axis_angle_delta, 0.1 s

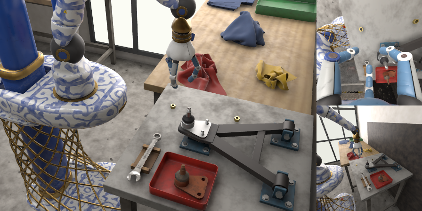R 426 84 172, 0 1 -100, 83 -56 0, 56, tips 0 -36 147, 31 18 146, -31 18 147. Base. Camera 692 -812 801, -28 73 -62, 93 36 0

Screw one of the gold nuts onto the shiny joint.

position: -1.5 1.9 -0.6; rotation: 0.02 0.01 1.00 23.5; gripper: 5.6; thumb: 0.0 0.0 0.0; index: 0.1 0.0 0.0; middle: -0.1 0.1 0.0
base: 0.0 0.0 0.0
